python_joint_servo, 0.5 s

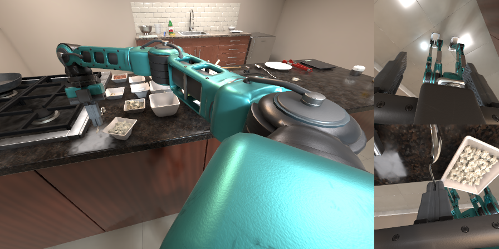R joints 91 31 -91 50 -73 100 59, 555 -250 86, -24 20 -95, -63 -77 0, 2. L joints 124 44 -89 106 -59 105 -113, 370 170 287, 0 0 -100, 0 -100 0, 94. Torso joints 221. Camera 85 -73 396, 40 -66 -63, -85 -52 0
right.servo_j([1.587, 0.547, -1.588, 0.873, -1.282, 1.740, 1.036])
right.gripper.move(0.002)
left.servo_j([2.159, 0.766, -1.561, 1.857, -1.032, 1.836, -1.972])
left.gripper.move(0.094)
torso.move(0.221)

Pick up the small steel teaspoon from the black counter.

right.servo_j([1.544, 0.568, -1.568, 0.860, -1.260, 1.553, 1.554])
right.gripper.move(0.000)
